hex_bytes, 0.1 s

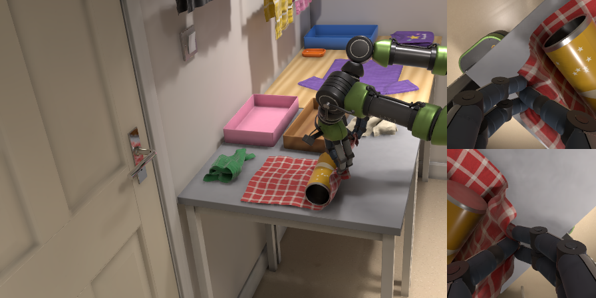R 298 723 1387, 20 98 -8, 91 -15 39, 0, tips 0 -12 144, 12 -1 145, -12 -2 144. L 224 722 1209, 20 98 -7, -37 14 92, 0, tips 0 6 144, 12 -3 146, -12 2 144. Base. Camera 849, -5 47 88, 99 11 0

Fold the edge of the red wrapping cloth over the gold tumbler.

8547B47E77B97DC805FFC80080080080080080080080080085A8457E38367CA803FFF800800800800800800800800800800800800
